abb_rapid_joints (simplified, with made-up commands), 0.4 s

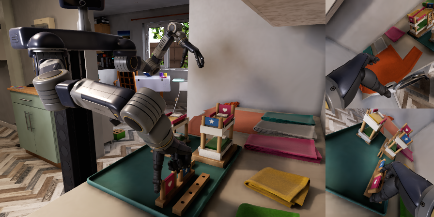R joints 24 81 -75 19 110 -91 -97, 630 -247 64, 0 0 -100, 0 100 0, 59, tips 15 -3 125, 15 97 126, 6 44 74, -10 40 66, -22 39 59. L joints 96 85 -41 101 92 -102 3, 350 454 311, 0 0 -100, -100 0 0, 96, tips 15 12 123, 21 -106 124, 4 -106 125, -13 -107 122, -28 -104 102. Torso joints 614. Base. Camera 888 -669 374, -53 81 -25, 84 54 -1
T_ROB_R: MoveAbsJ [24.2,81.4,-75.1,18.8,110.0,-90.7,-97.1], v10, fine, tool0;
T_ROB_R: g_MoveTo 58.8;
T_ROB_R: Set_thumb [14.8,-3.3,124.7];
T_ROB_R: Set_index [15.0,97.0,125.8];
T_ROB_R: Set_middle [5.8,43.9,74.3];
T_ROB_R: Set_ring [-9.9,40.2,65.9];
T_ROB_R: Set_little [-21.6,39.1,59.3];
T_ROB_L: MoveAbsJ [95.8,85.2,-41.1,100.7,91.8,-101.9,3.4], v10, fine, tool0;
T_ROB_L: g_MoveTo 96.0;
T_ROB_L: Set_thumb [15.1,12.0,123.1];
T_ROB_L: Set_index [21.1,-105.7,124.2];
T_ROB_L: Set_middle [4.0,-106.2,125.3];
T_ROB_L: Set_ring [-12.5,-106.9,121.6];
T_ROB_L: Set_little [-28.2,-104.4,102.2];
Set_torso [614.4];
Set_base [0.0,0.0,0.0];

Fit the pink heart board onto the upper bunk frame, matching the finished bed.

T_ROB_R: MoveAbsJ [24.1,81.4,-75.0,18.4,110.1,-90.7,-97.3], v10, fine, tool0;
T_ROB_R: g_MoveTo 53.7;
T_ROB_R: Set_thumb [14.8,0.7,124.7];
T_ROB_R: Set_index [15.0,94.0,125.8];
T_ROB_R: Set_middle [5.9,43.9,74.4];
T_ROB_R: Set_ring [-10.0,39.7,66.5];
T_ROB_R: Set_little [-21.4,39.1,59.3];
